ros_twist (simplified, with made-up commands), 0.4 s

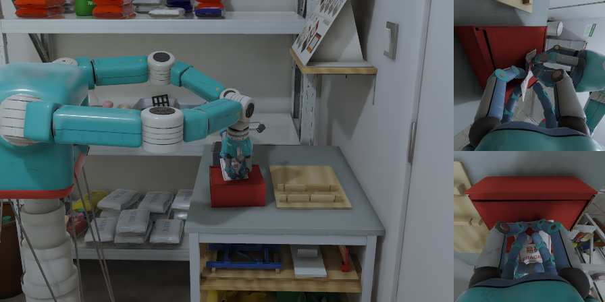R 569 -79 80, 3 24 -97, -66 73 17, 14, tips 0 -13 123, 14 0 123, 0 14 123, -14 0 123. L 572 -11 106, -4 -80 -60, 68 -46 57, 28, tips 0 18 123, 18 0 123, 0 -24 124, -18 0 123. Base. Camera 369 -1468 608, 12 94 -31, 99 -12 0

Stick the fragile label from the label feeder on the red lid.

right_twist: {linear: {x: 0.000, y: 0.000, z: 0.000}, angular: {x: 0.00, y: 0.00, z: 0.00}}
right_gripper: {position: 0.024}
right_thumb: {thumb_x: 0.000, thumb_y: -0.002, thumb_z: 0.001}
right_index: {index_x: 0.000, index_y: 0.000, index_z: 0.000}
right_middle: {middle_x: 0.000, middle_y: 0.000, middle_z: 0.000}
right_ring: {ring_x: 0.000, ring_y: 0.000, ring_z: 0.000}
left_twist: {linear: {x: 0.002, y: 0.061, z: 0.042}, angular: {x: 0.00, y: 0.00, z: 0.00}}
left_gripper: {position: 0.026}
left_thumb: {thumb_x: 0.000, thumb_y: 0.000, thumb_z: 0.000}
left_index: {index_x: 0.000, index_y: 0.000, index_z: 0.000}
left_middle: {middle_x: 0.000, middle_y: 0.011, middle_z: 0.001}
left_ring: {ring_x: 0.000, ring_y: 0.000, ring_z: 0.000}
cmd_vel: {linear: {x: 0.000, y: 0.000}, angular: {z: 0.000}}
